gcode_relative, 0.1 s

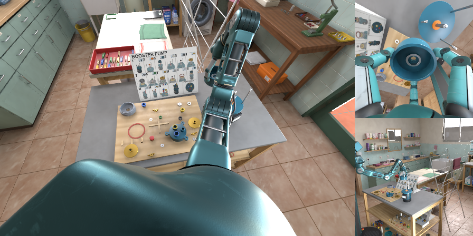R 608 178 325, -1 0 -100, -73 -68 0, 92, tips 0 -56 152, 46 27 152, -47 27 152. Base. Head 34 57. Camera 88 40 737, 45 31 -84, 56 -83 0

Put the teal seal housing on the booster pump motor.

G91 G1 X7.7 Y-21.5 Z-0.3 A0.0 B0.2 C-1.9 S77.5
